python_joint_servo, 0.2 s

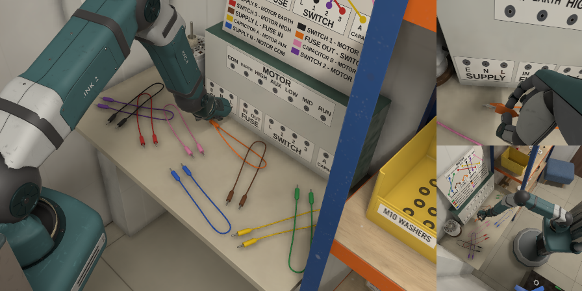R joints 12 64 93 -15 51, 691 -102 863, 31 41 -86, 62 -77 -15, 1, tips 18 34 106, 20 55 108, 6 45 63. Torso joints 759. Base. Camera -258 -393 1717, 69 19 -70, 27 -96 1
arm.servo_j([0.216, 1.110, 1.617, -0.268, 0.894])
arm.gripper.move(0.001)
arm.move_thumb(0.018, 0.034, 0.106)
arm.move_index(0.020, 0.055, 0.108)
arm.move_middle(0.006, 0.045, 0.063)
torso.move(0.759)
base.move(0.000, 0.000, 0.000)

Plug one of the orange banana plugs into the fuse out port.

arm.servo_j([0.250, 1.094, 1.602, -0.145, 1.190])
arm.gripper.move(0.000)
arm.move_thumb(0.019, 0.045, 0.101)
arm.move_index(0.021, 0.047, 0.103)
